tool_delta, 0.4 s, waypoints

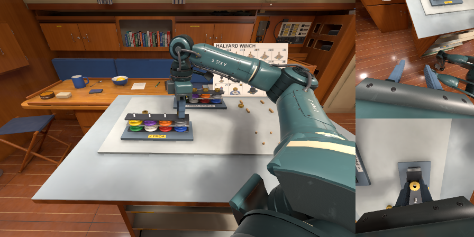R 10 269 449, 0 100 0, 17 0 -99, 25. L -465 196 30, 28 81 52, 88 0 -47, 50. Base. Head -40 33. Camera 368, 0 55 83, 100 0 0

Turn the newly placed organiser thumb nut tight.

R500500500500500500513 L500500500500500500500 B500500500
